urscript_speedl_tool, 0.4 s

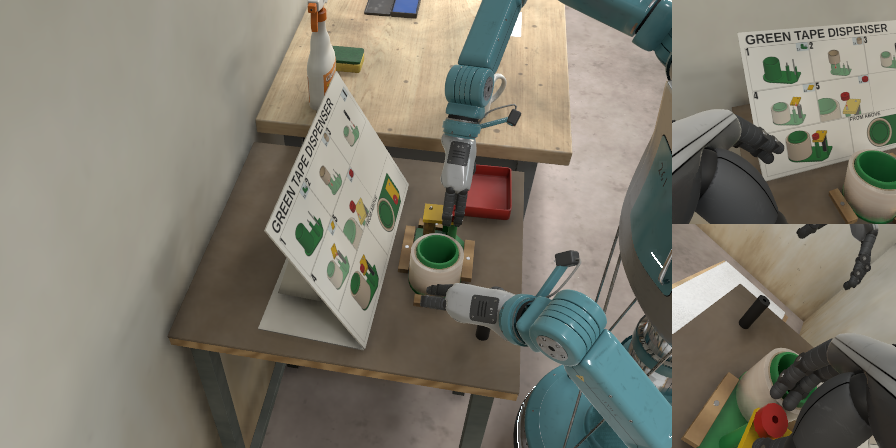R 192 881 872, 0 100 1, -30 0 -96, 37, tips 15 20 124, 24 73 126, 6 72 125. L 176 812 614, 12 78 61, 98 0 -20, 96, tips 15 12 123, 21 -106 124, 4 -106 125. Base. Camera 989, -2 72 69, 100 3 0

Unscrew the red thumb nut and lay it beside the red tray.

speedl(in_tool([0.003, -0.003, 0.001, 0.02, 0.01, 0.90]), a=5) # right
rq_move(156) # right
set_thumb([0.000, 0.000, 0.000]) # right
set_index([0.000, 0.000, 0.000]) # right
set_middle([0.000, 0.000, 0.000]) # right
speedl(in_tool([0.000, 0.000, 0.000, 0.00, 0.00, 0.00]), a=5) # left
rq_move(0) # left
set_thumb([0.000, 0.000, 0.000]) # left
set_index([0.000, 0.000, 0.000]) # left
set_middle([0.000, 0.000, 0.000]) # left
set_base([0.000, 0.000, 0.000])
